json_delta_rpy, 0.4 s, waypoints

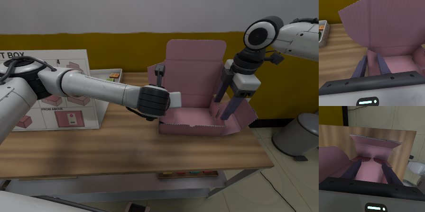R 513 -153 827, 2 1 -100, -99 -16 -2, 79. L 523 72 810, 73 2 -68, 15 -98 14, 38. Base. Head 12 46. Camera 147 17 1170, 68 14 -72, 20 -98 0

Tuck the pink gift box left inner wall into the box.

{"right": {"position": {"x": -0.6, "y": -1.0, "z": -14.0}, "rotation": {"roll": -0.2, "pitch": 0.9, "yaw": 0.1}, "grip": 0.63}, "left": {"position": {"x": 5.4, "y": 5.0, "z": -31.2}, "rotation": {"roll": 8.8, "pitch": -7.4, "yaw": 0.1}, "grip": 0.16}}
